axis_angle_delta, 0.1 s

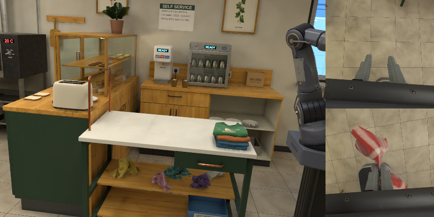R 404 -125 1202, 26 -1 -97, -2 -100 0, 4. L 415 225 1110, 52 -1 -85, -2 -100 0, 30. Base. Camera 1410 -685 1452, -95 -14 -27, -16 98 6

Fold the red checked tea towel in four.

right position: -0.1 0.0 0.1; rotation: 0.07 -0.96 -0.25 0.1; gripper: 0.5
left position: -0.1 0.0 0.1
base: 4.3 0.1 0.0
